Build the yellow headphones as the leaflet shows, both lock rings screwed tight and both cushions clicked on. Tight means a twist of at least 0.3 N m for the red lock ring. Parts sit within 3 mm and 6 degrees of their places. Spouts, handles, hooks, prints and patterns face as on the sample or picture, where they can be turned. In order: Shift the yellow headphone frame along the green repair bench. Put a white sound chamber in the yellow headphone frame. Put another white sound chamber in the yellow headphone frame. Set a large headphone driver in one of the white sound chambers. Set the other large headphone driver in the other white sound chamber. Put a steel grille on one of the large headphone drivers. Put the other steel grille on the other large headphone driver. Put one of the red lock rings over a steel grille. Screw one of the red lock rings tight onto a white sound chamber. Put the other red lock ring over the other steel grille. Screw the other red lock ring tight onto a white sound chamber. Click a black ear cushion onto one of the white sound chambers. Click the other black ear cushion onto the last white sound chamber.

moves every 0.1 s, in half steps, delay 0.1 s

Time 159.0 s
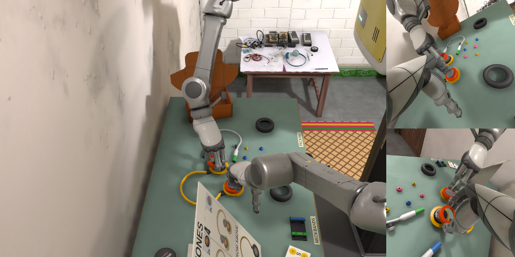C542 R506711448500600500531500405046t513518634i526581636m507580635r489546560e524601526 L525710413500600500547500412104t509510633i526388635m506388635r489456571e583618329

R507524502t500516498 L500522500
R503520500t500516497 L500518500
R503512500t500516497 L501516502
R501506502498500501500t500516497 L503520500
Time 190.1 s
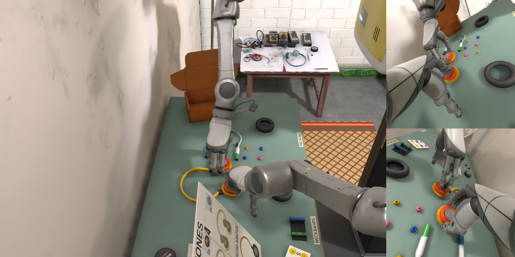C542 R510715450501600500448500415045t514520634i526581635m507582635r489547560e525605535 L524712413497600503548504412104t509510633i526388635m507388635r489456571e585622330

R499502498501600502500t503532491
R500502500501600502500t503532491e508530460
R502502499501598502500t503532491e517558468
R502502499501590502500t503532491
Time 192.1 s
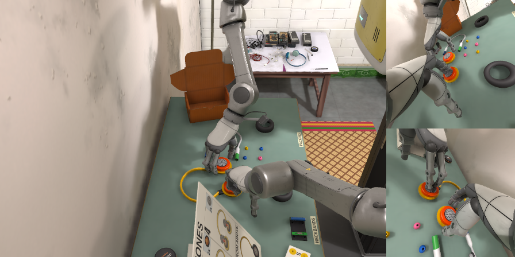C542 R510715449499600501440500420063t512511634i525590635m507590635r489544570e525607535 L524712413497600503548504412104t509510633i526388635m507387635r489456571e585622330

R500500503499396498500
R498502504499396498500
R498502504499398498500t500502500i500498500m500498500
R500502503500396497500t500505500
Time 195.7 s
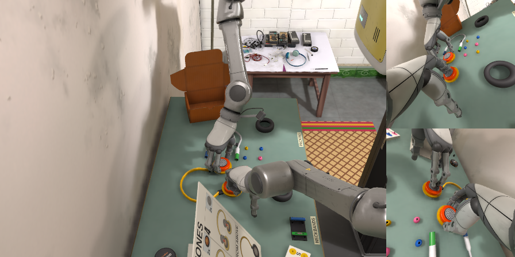C542 R510715450500600500432500426045t514521634i526581635m506582635r488547560e525606534 L524712413497600503548504412104t509510633i526388635m507387635r489456571e585622330

R500502500500524500500t503532491
R500504500500522500500t503532491
R500502500500522500500t503532491
R500502500500524500500t503532491
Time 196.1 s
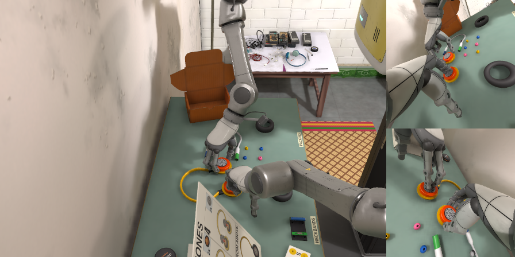C542 R510715450501600500421500439045t514521634i526581635m507582635r488547560e525607532 L524712413497600503548504412104t509510633i526388635m507387635r489456571e585622330

R500504500501524502500t503532491e501504486
R501502502501522502500t503532491
R501502502500522500500t503532491
R500504500500524500500t503532491
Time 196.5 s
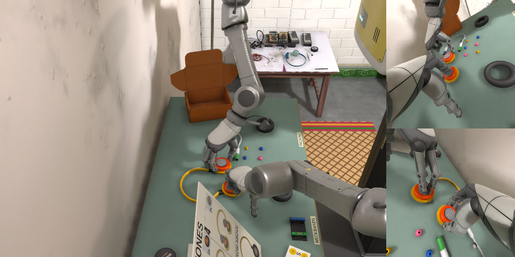C542 R510715450500600500411500454045t514521634i526581635m507582635r488547560e526609529 L524712413497600503548504412104t509510633i526388635m507387635r489456571e585622330

R500502500500524500500t503532491e503506485 Lm500507502
R500502500500522500500t503532491
R500502500501522502500t503532491e506520498
R501502502501520502500t502523495i498490499m500490498e509532508
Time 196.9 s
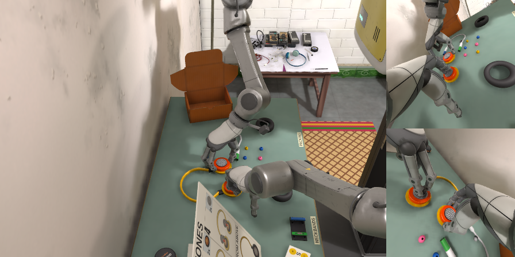C542 R510715449500600500404500472045t514521634i526581635m507582635r488547560e527612528 L524712413497600503548504412104t509510633i526388635m507387635r489456571e585622330

Rt500507499i499497499m500497499
R498502501498500501500t500499500i500500499m499500500
Ri500501500m499500500
R501502502500498500500t500500499m500501500
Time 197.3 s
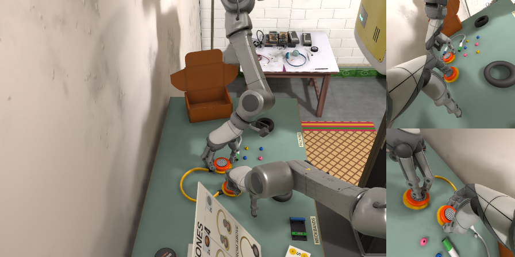C542 R510715449500600500404500473049t513518634i526582635m507583635r488547560e527614529 L524712413497600503548504412104t509510633i526388635m507387635r489456571e585622330

R501502502500488500500t500501500i500501500
R501502502500474500500t500498500i500503500m500504500
R500502503500456500500t499494500i500505500m500506500r500498503
R500500503500442500500t499495500m500506500r501497507e491470523
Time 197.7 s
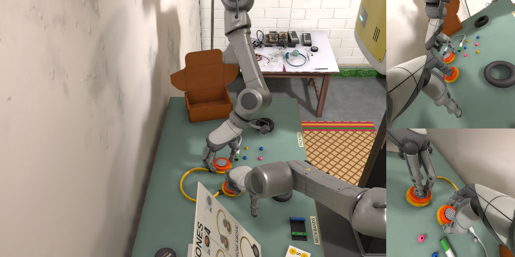C542 R510715449500600500411500455055t513516634i526586635m507587635r488546561e527612532 L524712413497600503548504412104t509510633i526388635m507387635r489456571e585622330

R501500502499434498500t500498500i499502500m500502500r501497507
R501500502499438498500m500499500r500499506
R501502502499454498500m500498500r500500504
R501502502499472498500r500500503
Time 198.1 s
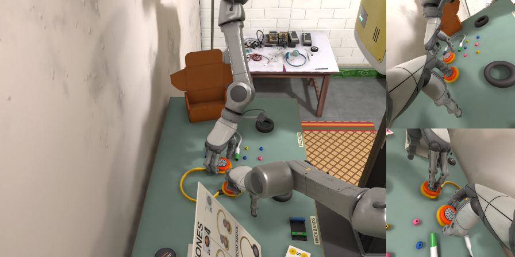C542 R510715450500600500437500422058t513513634i525588635m507589635r489543569e526608536 L524712413497600503548504412104t509510633i526388635m507387635r489456571e585622330

Lm500506502
hold
R500500500500500500500
hold
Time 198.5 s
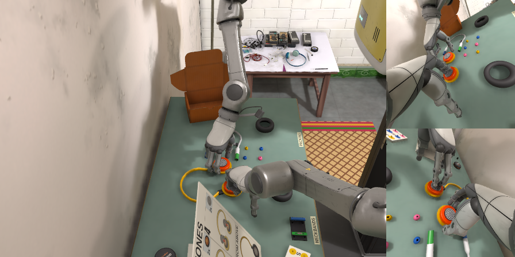C542 R510715450500600500441500419058t513514634i525588635m507588635r489543571e526608537 L524712413497600503548504412104t509510633i526388635m507387635r489456571e585622330

Rt500502500i500498500m500498500
R498502501500504500500t501505500i500495500m500495500 L506520498
L506522498
R500502500500504500500t501504500i500495500m500495500
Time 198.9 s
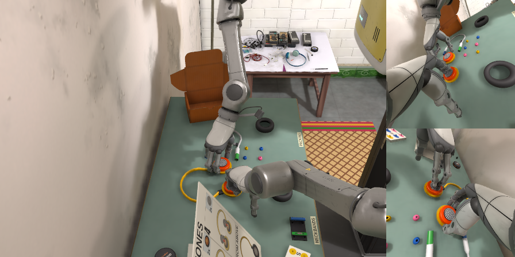C542 R510715450500600500440500420050t513517634i525584635m507584635r489543571e526608536 L524713413497600504548505412104t509510633i526388635m507387635r489456571e585622330

Rt501504500i500496500m500495500
Rt500499500i500501500m500495500
Rt500507499i500498500m500498499
R501502502500504500500t501520497i499492499m500493498r500501497
R501504502500508500500t503531493i499485498m500487496r500500497e499498496
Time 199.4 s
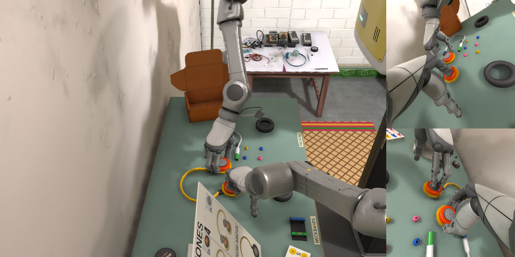C542 R510715450500600500439500421048t513518634i526582635m507582635r489543571e526608536 L524713413497600504548505412104t509510633i526388635m507387635r489456571e585622330

R500504500498516501500t503531492i499485497m499486495r500500497e500500490
R500502500500522500500t503532492i498484497m499484496r500500497 Lm501506503
R500502500500524500500t503532492r500500497
R500502500500522500500t503532492r500500497
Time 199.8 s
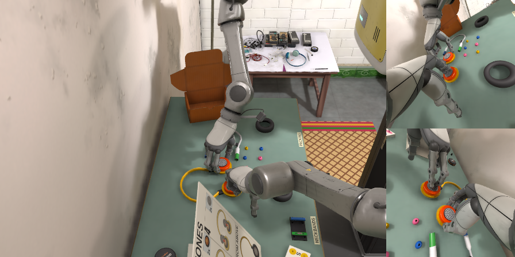C542 R510715450500600500430500429045t513519634i526580635m507580635r489544566e526608535 L524713413497600504548505412104t509510633i526388635m507387635r489456571e585622330

R500502500500518500500t503533491r500501497
R500502500500512500500t503533491r500501497
R500502500500510500500t503533491r500501497
R500502500500510500500t503533491r500501498
